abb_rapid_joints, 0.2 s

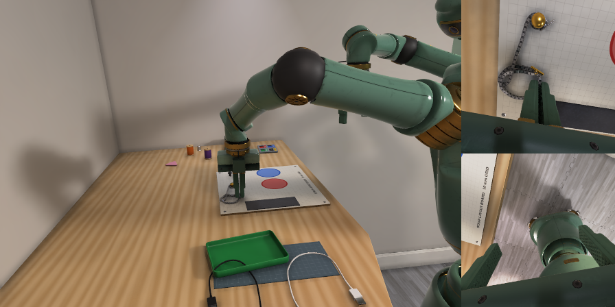R joints 129 -1 -84 94 -106 115 -122, 405 81 195, 0 0 -100, 0 -100 0, 110. L joints -29 121 24 96 130 -74 4, 523 444 25, 1 1 -100, -60 -80 -1, 3. Torso joints 176. Camera -89 924 396, 76 -57 -31, -61 -79 -6
T_ROB_R: MoveAbsJ [128.7,-1.0,-83.9,93.5,-105.8,115.2,-121.7], vmax, fine, tool0;
T_ROB_R: g_MoveTo 110.0;
T_ROB_L: MoveAbsJ [-29.0,120.7,24.2,96.0,130.4,-74.4,3.8], vmax, fine, tool0;
T_ROB_L: g_MoveTo 2.8;
Set_torso [176.4];

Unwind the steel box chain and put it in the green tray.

T_ROB_R: MoveAbsJ [128.6,-0.9,-83.9,93.5,-105.8,115.2,-121.7], vmax, fine, tool0;
T_ROB_L: MoveAbsJ [-22.6,120.2,23.3,97.8,130.8,-77.6,5.5], vmax, fine, tool0;
T_ROB_L: g_MoveTo 0.0;
